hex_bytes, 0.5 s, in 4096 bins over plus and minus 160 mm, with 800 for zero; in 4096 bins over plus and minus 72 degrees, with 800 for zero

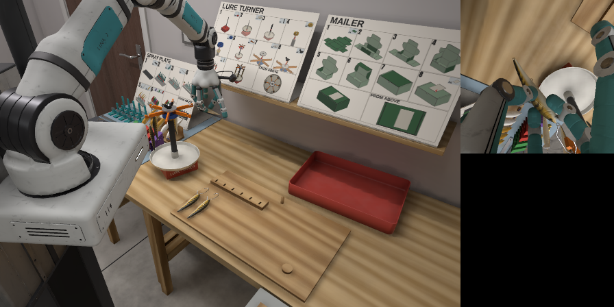R -90 515 1084, -1 100 -1, -91 -1 -42, 20, tips 0 -13 144, 93 -30 143, 14 12 146, -16 15 147, -93 -30 143. Base. Camera 1561, 0 56 83, 100 1 0

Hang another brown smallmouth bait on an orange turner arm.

80B8A894265C815801F7C800800800800800800800800800800800800800800800800800800
